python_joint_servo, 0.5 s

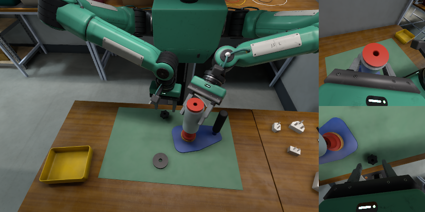R joints 123 27 -118 116 -70 69 86, 485 -82 70, 4 -1 -100, -12 -99 1, 62. L joints 117 35 -108 123 52 -49 -103, 590 13 166, 69 -45 -57, -54 -84 1, 58. Torso joints 541. Base. Camera 910 -55 621, -61 -7 -79, -8 100 -3
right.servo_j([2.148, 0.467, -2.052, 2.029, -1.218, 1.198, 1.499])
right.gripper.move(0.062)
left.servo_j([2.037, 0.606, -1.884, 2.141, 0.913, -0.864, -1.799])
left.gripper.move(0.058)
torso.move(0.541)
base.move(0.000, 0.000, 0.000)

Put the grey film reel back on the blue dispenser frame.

right.servo_j([2.136, 0.479, -2.051, 2.017, -1.177, 1.210, 1.510])
left.servo_j([1.966, 0.604, -1.901, 2.155, 0.806, -0.872, -1.751])
left.gripper.move(0.052)
